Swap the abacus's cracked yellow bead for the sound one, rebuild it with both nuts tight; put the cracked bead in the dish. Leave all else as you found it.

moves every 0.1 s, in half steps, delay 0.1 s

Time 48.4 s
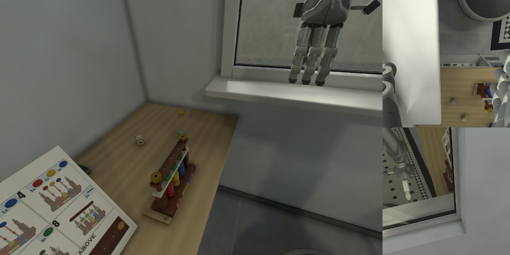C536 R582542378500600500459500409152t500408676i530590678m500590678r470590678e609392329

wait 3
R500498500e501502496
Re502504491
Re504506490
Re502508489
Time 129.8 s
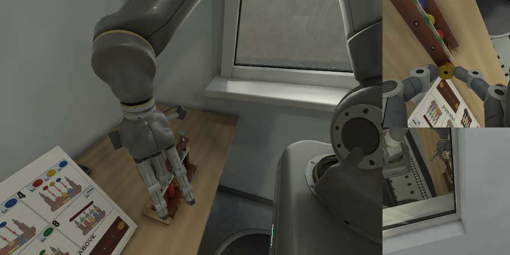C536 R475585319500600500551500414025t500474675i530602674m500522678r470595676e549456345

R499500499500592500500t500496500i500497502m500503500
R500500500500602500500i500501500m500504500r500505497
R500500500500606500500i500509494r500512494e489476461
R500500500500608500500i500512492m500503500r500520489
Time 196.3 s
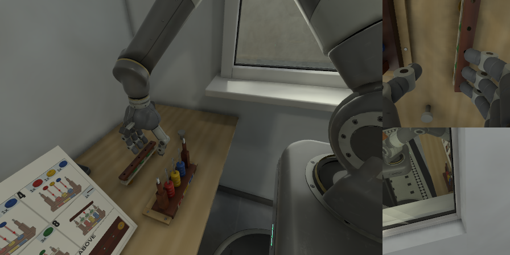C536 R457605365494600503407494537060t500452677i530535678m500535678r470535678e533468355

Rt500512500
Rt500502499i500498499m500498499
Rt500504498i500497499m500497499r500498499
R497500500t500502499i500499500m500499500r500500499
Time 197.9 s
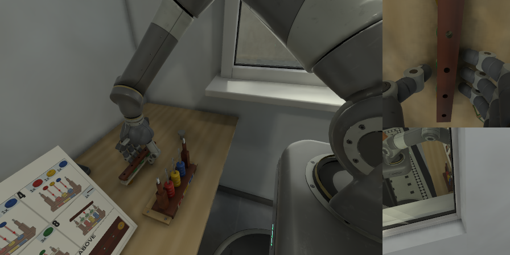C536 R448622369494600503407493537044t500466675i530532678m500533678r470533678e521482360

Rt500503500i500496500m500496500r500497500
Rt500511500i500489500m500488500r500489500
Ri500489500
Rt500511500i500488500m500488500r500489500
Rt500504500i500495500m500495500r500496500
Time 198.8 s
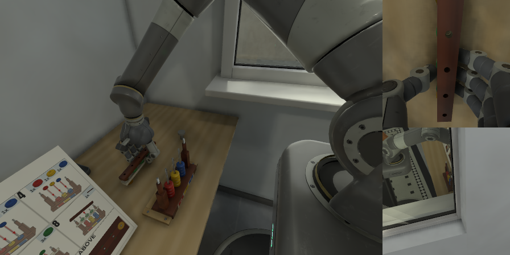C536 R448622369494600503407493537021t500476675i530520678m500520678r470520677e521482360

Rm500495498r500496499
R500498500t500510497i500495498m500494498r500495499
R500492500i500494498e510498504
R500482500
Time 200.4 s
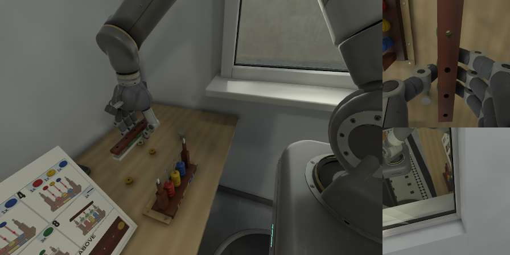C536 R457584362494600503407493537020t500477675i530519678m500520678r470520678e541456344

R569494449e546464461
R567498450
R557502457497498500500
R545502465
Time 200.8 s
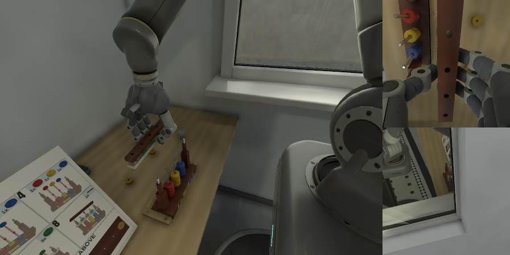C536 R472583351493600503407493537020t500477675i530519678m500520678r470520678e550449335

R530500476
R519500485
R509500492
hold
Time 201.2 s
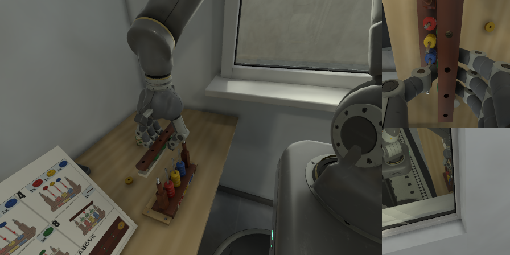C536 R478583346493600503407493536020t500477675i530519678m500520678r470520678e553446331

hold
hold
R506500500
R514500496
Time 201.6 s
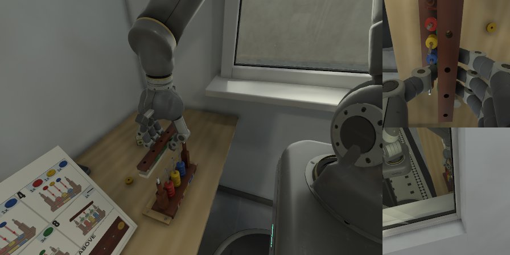C536 R478584346494600502407493536020t500477675i530519678m500520678r470520678e553446330

R524502492500502500500
R529506488
R524512492500502500500
R515516495
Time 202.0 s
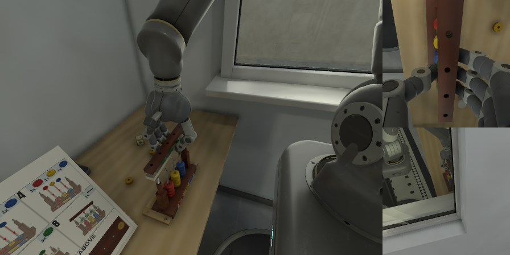C536 R484585344493600502408493538020t500477675i530519678m500520678r470520678e555445327

R507516498
R501514499
R500508500
hold
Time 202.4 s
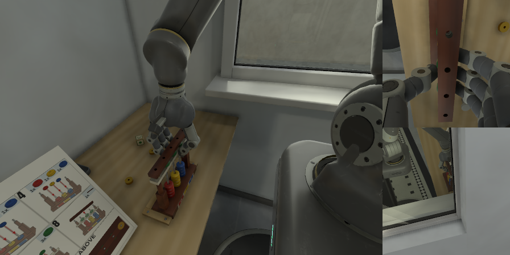C536 R485588344494600502408493538020t500477675i530519678m500520678r470520678e553445329

hold
hold
R500502500
R500504500
R500506500
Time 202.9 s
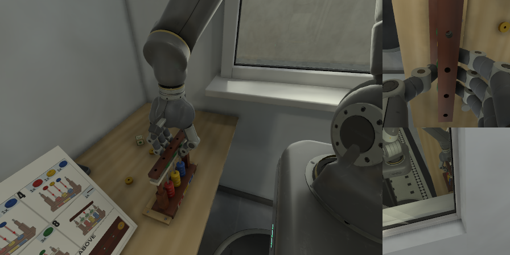C536 R485589344494600502408493538020t500477675i530519678m500520678r470520678e553446329

R500506500
R500508500
R500508500
R500510500
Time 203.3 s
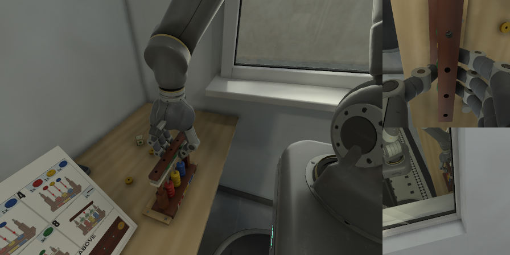C536 R485590344494600502408493538020t500477675i530519678m500520678r470520678e552446331

R500510500
R500510500
R500510500
R500510500
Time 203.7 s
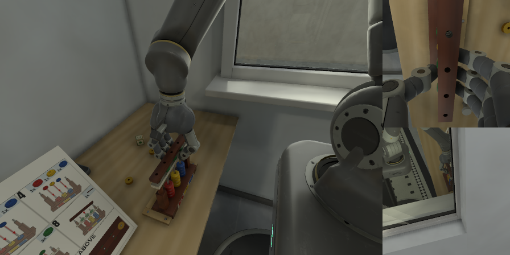C536 R485593344494600502408493538020t500477675i530519678m500520678r470520678e551447332

R500510500
R500510500
R500510500
R500510500
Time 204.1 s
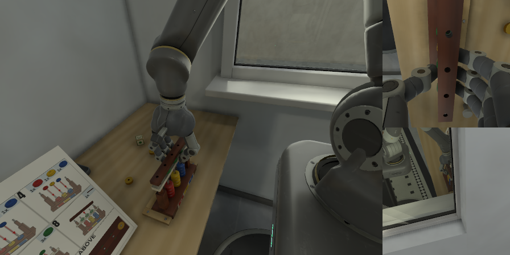C536 R484595344494600502408493538020t500477675i530519678m500520678r470520678e549448334

R500512500e496506510
R501512499e496506510
R500510500e493504507
R500510500e492504506
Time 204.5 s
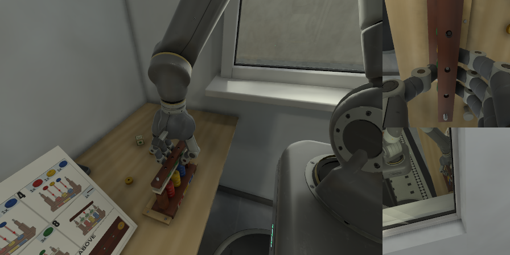C536 R485598344494600502408493538020t500477675i530519678m500520678r470520678e548450336

R500510500e492504506
R500510500e495504506
R500510500e495506506
R500512500e492506506
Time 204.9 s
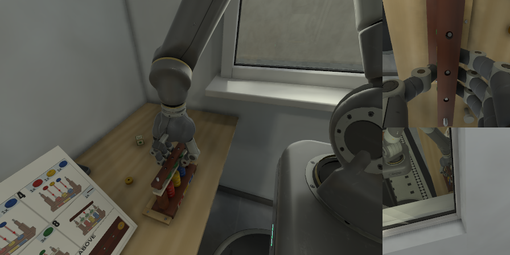C536 R485600344494600502408493538020t500477675i530519678m500520678r470520678e546451337

R500510500e493504505
Re496502502
hold
R500500500
hold
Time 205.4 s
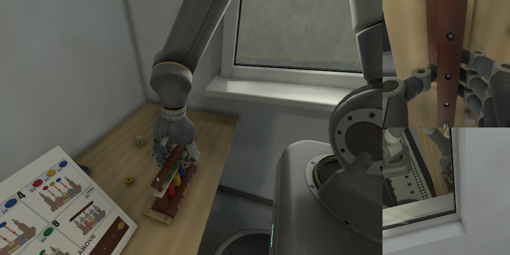C536 R484602344494600502408493538020t500477675i530519678m500520678r470520678e545451338

Rt500507498i500496499m500496499r500496499
R500498500t500503500i500499500m500499500r500499500
Rt500499500i500501500m500501500r500501500
R500498500t500498500i500502500m500502500r500502500
R500496500t500497500i500503500m500503500r500504500
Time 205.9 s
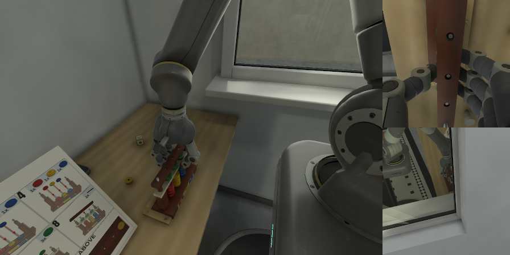C536 R484601344494600502408493538023t500475676i530521678m500521678r470522678e545451338

R500488500t500496500i500504500m500504500r500505500
R501478499t500491500i500511500m500511500r500510500
R501456499
R500434500
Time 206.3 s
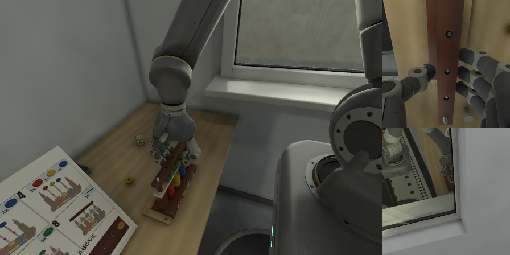C536 R485596344493600502408493538039t500468676i530530678m500530678r470530678e549448334

R501424501e546470452
R500428500500500500500e541474451
R499446501
R499468501
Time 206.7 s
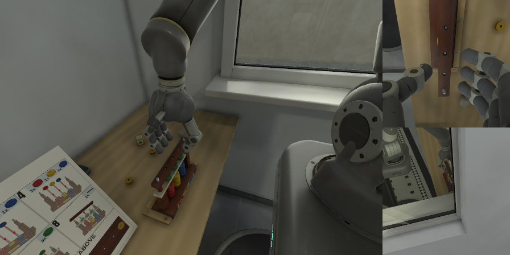C536 R485581344493600503408493538044t500466676i530532678m500533678r470532678e557443323

R500486500
hold
hold
hold
Rt500499500i500501500r500501500
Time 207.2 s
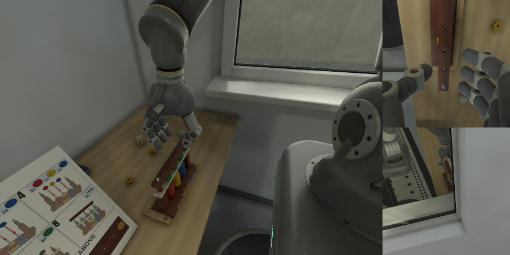C536 R485579344493600503408493538044t500465676i530532678m500533678r470532678e558442322

Rt500491503i500513503m500508502r500513503
Rt500473506i500539504m500527505r500538503
Rt500455503i500573489m500542503r500573489
Rt500453497i500566483m500545497r500567483
Rt500466494i500549477m500532494r500544482
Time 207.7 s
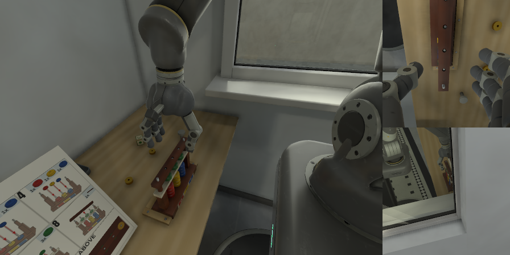C536 R485579344493600503408493538110t500434682i530588678m500566683r470588678e558442322

Rt500481495i500521487m500517496r500519488
Rt500490497i500513490r500512491
Rt500496499
R497498500t500503499m500496500r500507495
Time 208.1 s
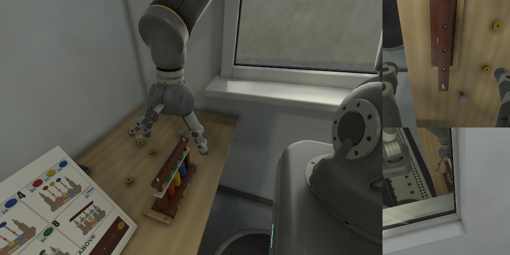C536 R485579344493600503408493538152t500407676i530623659m500591678r470620660e558442322

R492500500500498500500t500512500i500501499m500488500
R480500501500494500500
R460500502499490499500t500510499m500490499
R444500503500486497500t500508499m500490499
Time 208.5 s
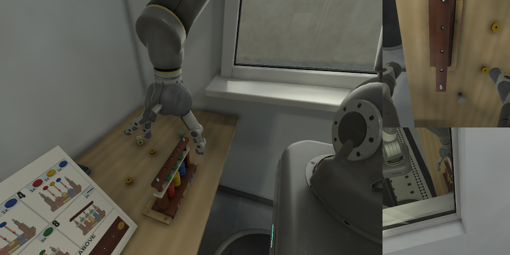C536 R481579344493600502407493535138t500418677i530625657m500579679r470625657e555444326

R428500503500480497500t500507500m500489500
R415500502500476497500t500506500m500488500
R408504504500474497500t500507500m500488500
R404512505499472499500t500507499m500488500e435550557
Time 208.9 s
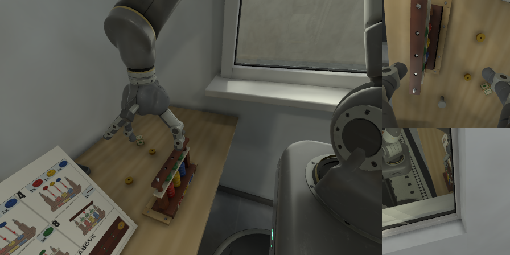C536 R465579345496600501402496520115t500427676i530625657m500565678r470625657e544452338

R408524504500472500500t500508499m500488500e432556555
R418538504501472499500t500508499m500488500
R431556502501472499500t500509500m500488500
R445570502501472499500t500509500m500488500
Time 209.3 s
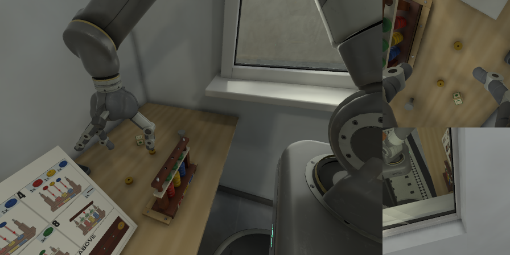C536 R446586346498600499400498498091t500435676i530625657m500550678r470625657e527465348

R466580502503476500500t500510500m500488500
R480582501501482501500t500510500m500488500e459554525
R492574500501486501500t500510500m500488500e472546523
R499562501500488500500t500512500m500495500
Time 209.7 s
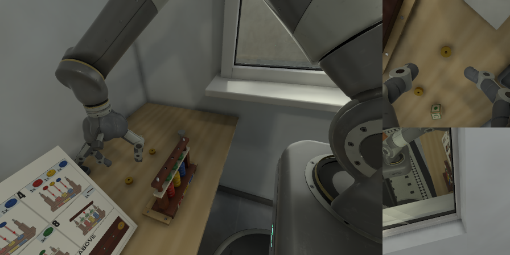C536 R439604346500600500402500482066t500446676i530625657m500536678r470625657e517477354

R500542500501492501500t500512500m500495500
R503526500501496501500t500512500
Rt500512500m500498500
R501502501t500501500m500498500
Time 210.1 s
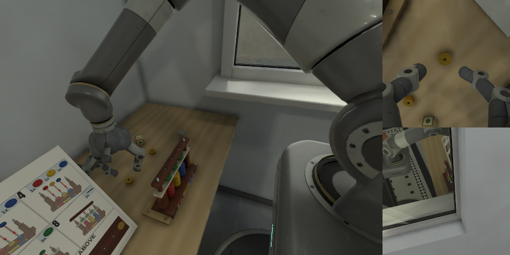C536 R439612346500600500403500476047t500460676i530625657m500529678r470625657e515481355

R500500500t500503499i500498502m500494498r500498501
Rt500504500i500499500m500501500r500499500
Rm500502500
R500500500t500504500i500501499m500503501r500502499
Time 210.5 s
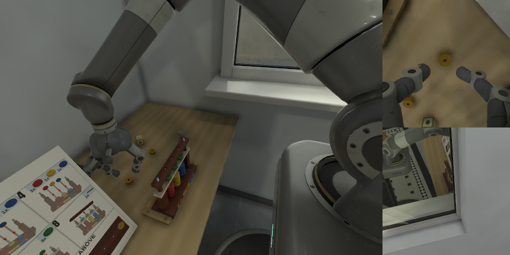C536 R439612346500600500403500476040t500464676i530622659m500527677r470623658e515480355

R500510500t500501500m500498500r500501500
R501524501t500504499i500502498m500491498r500497503
R503536500500498500500t500502500i500503497m500498500r500499501
R501542499t500502500i500504496m500503501
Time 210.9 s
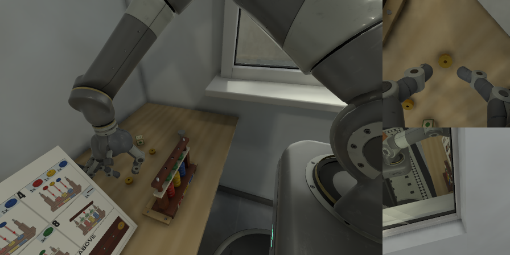C536 R439616346500600500403500476033t500468675i530621661m500524677r470623658e513483356

R501538499i500505496
R501528501
R500514500
R500504500m500501500
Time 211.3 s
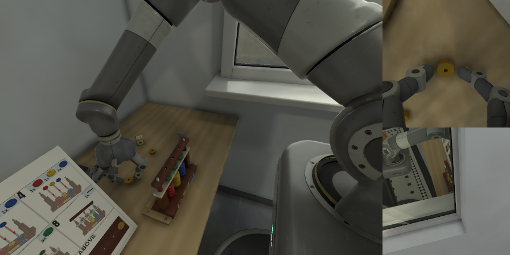C536 R439623346500600500403500476036t500469676i530624658m500528678r470624657e510487357

hold
hold
Rt500508500m500491500
Rt500511500m500489500
Rt500501500m500497499
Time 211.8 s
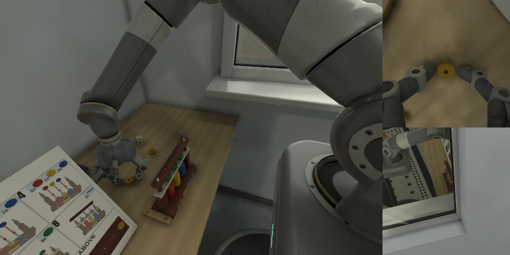C536 R439623346500600500403500476029t500472676i530625657m500525678r470624657e510487357

Rt500504499i500497502m500494498r500498501
Rt500506498i500493506m500489496r500494505
Rt500508498i500493506m500487496r500493506
R500492500t500509497i500492506m500488496r500492506
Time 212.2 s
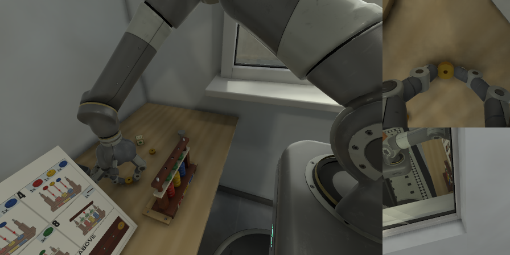C536 R439623346500600500403500476022t500475675i530620661m500520677r470621660e510487357

R500480500i500492506r500492506
R507466504500494500500i500492506r500492506e521482503
R522454509500486500500i500492505m500488496r500492505
R541442518500474500500t500508498i500492505r500492505
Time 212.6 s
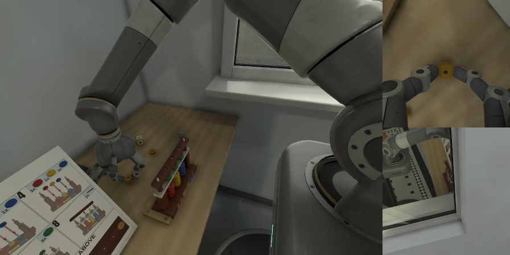C536 R440618347500600500404500472021t500476675i530611668m500520677r470611668e515482357

R559430521499462499500i500492505r500492505
R569422522499454499500i500492505r500492505
R570418517499450499500e592446494
R564416504499446499500
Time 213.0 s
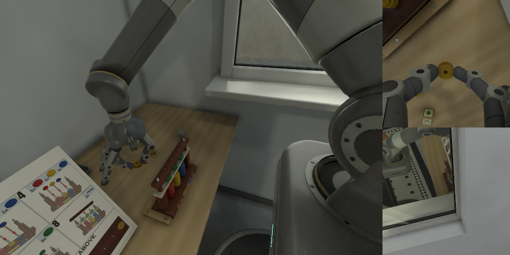C536 R453602351500600500417500445021t500476675i530601674m500520678r470601674e533470356

R556418486499440499500
R542424465500436497500
R530436449500434497500
R521450438500434497500e531476480
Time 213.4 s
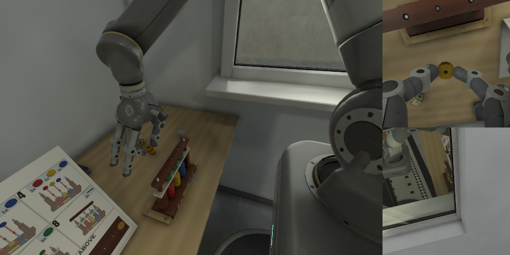C536 R464585346500600500450500413021t500476676i530599675m500520678r470599675e547459349

R516462434499434499500
R515474435499436499500
R515486438499436499500
R512496441500434500500
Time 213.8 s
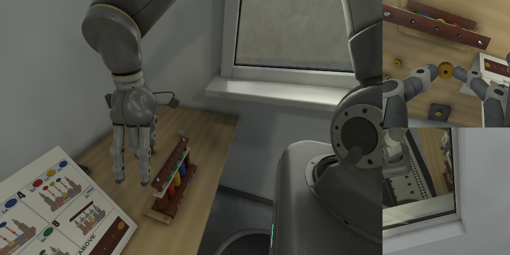C536 R468578332500600501498501400021t500476676i530599675m500520678r470599675e551456346

R511504446500436500500
R510512450499438499500
R507518456499442499500e487518523
R505518467497454500500
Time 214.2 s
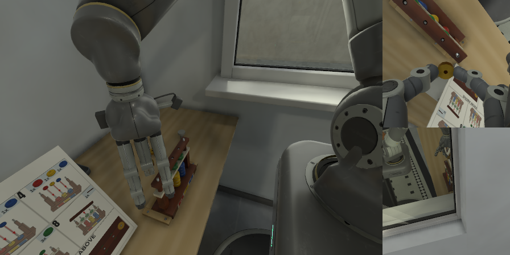C536 R471579321500600501546500411021t500476676i530599675m500520678r470599675e549458348

R504512477497470500500
R502506489500486500500
R501502496500494500500
hold
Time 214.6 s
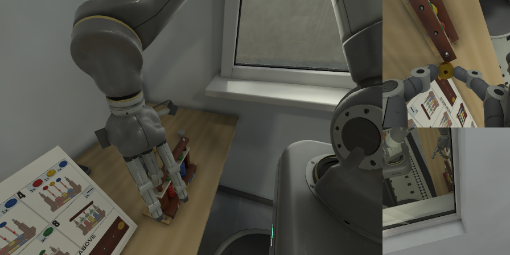C536 R471582317500600500563500422021t500476676i530599675m500520678r470599675e548460350

hold
hold
R506502505
R516504512
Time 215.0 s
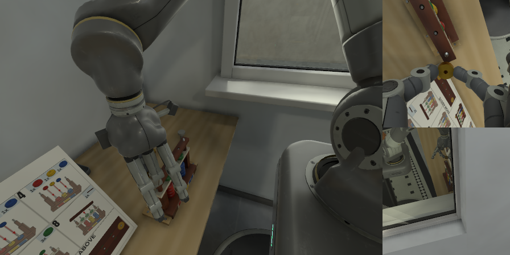C536 R472582317500600500563500422021t500476676i530599675m500520678r470599675e549460350

R518506513
R515508511
R507506507
R503502503
